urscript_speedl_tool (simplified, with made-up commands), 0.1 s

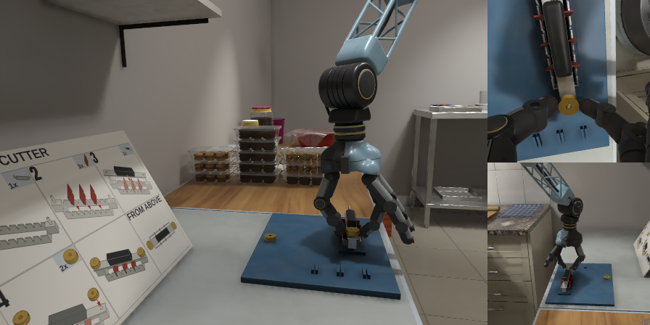R 214 264 674, 6 100 -3, 90 -7 -42, 26, tips 0 -26 176, 30 102 174, 0 23 178, -30 101 174. Camera 334, 0 19 98, 100 2 0

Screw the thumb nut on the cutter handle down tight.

speedl(in_tool([-0.002, 0.003, 0.000, -0.04, 0.13, -1.83]), a=5)
rq_move(208)
set_thumb([0.000, 0.000, 0.000])
set_index([0.000, 0.000, 0.000])
set_middle([0.000, 0.000, 0.000])
set_ring([0.000, 0.000, 0.000])
